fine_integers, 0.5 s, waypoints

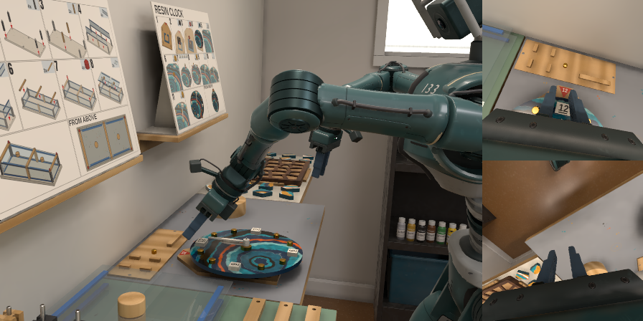R 354 -271 139, 18 -6 -98, 29 96 0, 24. L 601 88 69, 60 3 -80, 4 -100 0, 25. Base. Camera 242 1116 482, 23 -95 -22, -97 -24 2
35379,-27133,13917,4289,29222,-433,2435,60053,8777,6902,-29649,-609,-9880,2473,0,0,0

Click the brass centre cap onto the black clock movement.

35391,-27132,13910,4289,29221,-439,2435,68277,9184,5090,-30339,3915,-10288,2473,7,3,1
